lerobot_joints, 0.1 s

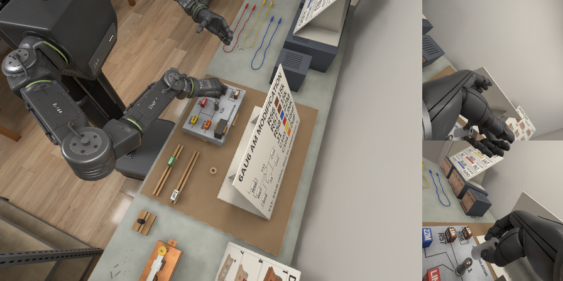R joints 91 40 -107 119 25 -46 84, 521 -20 163, 24 24 -94, 83 44 33, 17, tips 13 22 104, 20 49 105, 5 54 105, -8 36 47, -18 35 43. L joints 28 55 -32 131 38 -24 129, 492 85 325, 17 -98 12, -97 -14 18, 81, tips 13 10 103, 18 -89 104, 3 -89 105, -11 -90 102, -24 -88 86. Torso joints 767. Base. Camera 630 -494 820, -12 40 -91, 97 23 -2
{"right_j1.pos": 91.4, "right_j2.pos": 40.4, "right_j3.pos": -107.2, "right_j4.pos": 119.3, "right_j5.pos": 25.4, "right_j6.pos": -45.6, "right_j7.pos": 83.9, "right_grip.pos": 21, "right_thumb_x.pos": 13.1, "right_thumb_y.pos": 21.9, "right_thumb_z.pos": 104.2, "right_index_x.pos": 20.3, "right_index_y.pos": 48.9, "right_index_z.pos": 104.8, "right_middle_x.pos": 5.0, "right_middle_y.pos": 54.0, "right_middle_z.pos": 105.0, "right_ring_x.pos": -8.0, "right_ring_y.pos": 35.6, "right_ring_z.pos": 47.1, "right_little_x.pos": -18.1, "right_little_y.pos": 34.7, "right_little_z.pos": 42.8, "left_j1.pos": 28.2, "left_j2.pos": 54.6, "left_j3.pos": -32.2, "left_j4.pos": 130.9, "left_j5.pos": 38.2, "left_j6.pos": -23.6, "left_j7.pos": 129.0, "left_grip.pos": 100, "left_thumb_x.pos": 12.6, "left_thumb_y.pos": 10.3, "left_thumb_z.pos": 103.3, "left_index_x.pos": 17.8, "left_index_y.pos": -89.0, "left_index_z.pos": 104.3, "left_middle_x.pos": 3.3, "left_middle_y.pos": -89.5, "left_middle_z.pos": 105.3, "left_ring_x.pos": -10.6, "left_ring_y.pos": -90.1, "left_ring_z.pos": 102.1, "left_little_x.pos": -23.6, "left_little_y.pos": -87.9, "left_little_z.pos": 85.8, "t1.pos": 767.1, "forward.pos": 0.0, "left.pos": 0.0, "turn_left.pos": 0.0}

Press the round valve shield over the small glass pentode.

{"right_j1.pos": 90.2, "right_j2.pos": 39.3, "right_j3.pos": -106.8, "right_j4.pos": 118.6, "right_j5.pos": 24.2, "right_j6.pos": -46.2, "right_j7.pos": 84.6, "right_grip.pos": 3, "right_thumb_x.pos": 13.1, "right_thumb_y.pos": 32.8, "right_thumb_z.pos": 101.4, "right_index_x.pos": 19.5, "right_index_y.pos": 45.6, "right_index_z.pos": 103.8, "right_middle_x.pos": 4.6, "right_middle_y.pos": 47.9, "right_middle_z.pos": 103.0, "right_ring_x.pos": -8.1, "right_ring_y.pos": 35.7, "right_ring_z.pos": 46.9, "right_little_x.pos": -17.8, "right_little_y.pos": 34.7, "right_little_z.pos": 42.8, "left_j1.pos": 28.2, "left_j2.pos": 54.6, "left_j3.pos": -32.2, "left_j4.pos": 131.0, "left_j5.pos": 38.2, "left_j6.pos": -23.6, "left_j7.pos": 129.0, "left_grip.pos": 100, "left_thumb_x.pos": 12.6, "left_thumb_y.pos": 10.3, "left_thumb_z.pos": 103.3, "left_index_x.pos": 17.8, "left_index_y.pos": -89.0, "left_index_z.pos": 104.3, "left_middle_x.pos": 3.3, "left_middle_y.pos": -89.5, "left_middle_z.pos": 105.3, "left_ring_x.pos": -10.6, "left_ring_y.pos": -90.1, "left_ring_z.pos": 102.1, "left_little_x.pos": -23.6, "left_little_y.pos": -87.9, "left_little_z.pos": 85.8, "t1.pos": 767.1, "forward.pos": 0.1, "left.pos": 0.0, "turn_left.pos": 0.0}
